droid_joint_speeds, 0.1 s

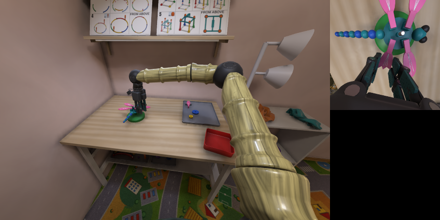R joints 115 29 68 88 -68 -82 -167, 813 -83 103, -2 -1 -100, 64 -77 -1, 30. Torso joints 403. Base. Head -19 33. Camera 135 -30 531, 79 -27 -55, -32 -95 0

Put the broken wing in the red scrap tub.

[0.08, 0.01, 0.01, 0.00, 0.05, -0.04, 0.00, 1.00, 0.000, 0.000, 0.000, 0.00, 0.00, 0.00]
